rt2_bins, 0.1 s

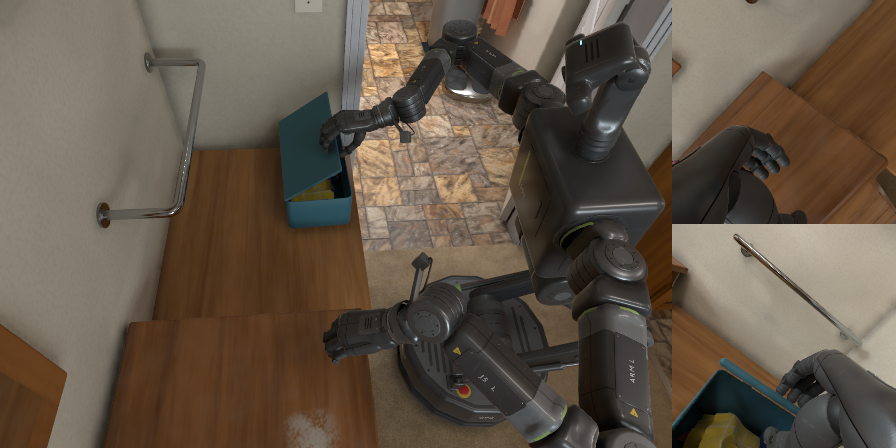R 529 -220 214, 46 6 -89, 88 11 46, 35, tips 15 22 124, 21 72 125, 3 72 124, -12 73 121, -28 74 109. L 482 313 238, 0 0 -100, -99 12 0, 50, tips 15 -14 124, 21 -79 125, 4 -80 125, -13 -80 121, -27 -81 110. Base. Camera 544 628 1021, -2 -60 -80, -100 -1 3

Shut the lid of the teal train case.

0 127 128 126 127 126 128 162 128 128 128 128 128 128 128 128 128 128 128 128 128 128 128 128 128 128 128 128 128 122 128 128 128 128 128 128 128 128 128 128 128 128 128 128 128 128 128 128
